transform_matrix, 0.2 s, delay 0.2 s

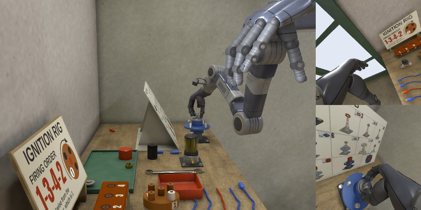R 187 -652 130, 0 -1 -100, 39 -92 1, 41, tips 15 17 124, 24 73 126, 6 73 126, -10 43 56, -22 42 51. L 427 410 411, 0 0 -100, -100 0 0, 96, tips 15 12 123, 21 -106 124, 4 -106 125, -13 -107 122, -28 -104 102. Base. Camera 702 902 461, -20 -96 -17, -98 21 0
right matrix: 0.922 0.387 0.000 0.187 0.387 -0.922 -0.006 -0.652 -0.002 0.005 -1.000 0.130; gripper: 0.041; thumb: 0.015 0.017 0.124; index: 0.024 0.073 0.126; middle: 0.006 0.073 0.126; ring: -0.010 0.043 0.056; little: -0.022 0.042 0.051
left matrix: 0.000 -1.000 -0.003 0.427 -1.000 0.000 -0.002 0.410 0.002 0.003 -1.000 0.411; gripper: 0.096; thumb: 0.015 0.012 0.123; index: 0.021 -0.106 0.124; middle: 0.004 -0.106 0.125; ring: -0.013 -0.107 0.122; little: -0.028 -0.104 0.102
base: 0.000 0.000 0.000

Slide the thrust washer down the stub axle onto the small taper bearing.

right matrix: 0.897 0.442 0.001 0.199 0.442 -0.897 0.004 -0.632 0.002 -0.003 -1.000 0.167; gripper: 0.073; thumb: 0.015 0.003 0.124; index: 0.024 0.090 0.126; middle: 0.006 0.091 0.125; ring: -0.010 0.041 0.062; little: -0.021 0.040 0.056
left matrix: 0.000 -1.000 -0.002 0.427 -1.000 0.000 -0.002 0.410 0.002 0.002 -1.000 0.411
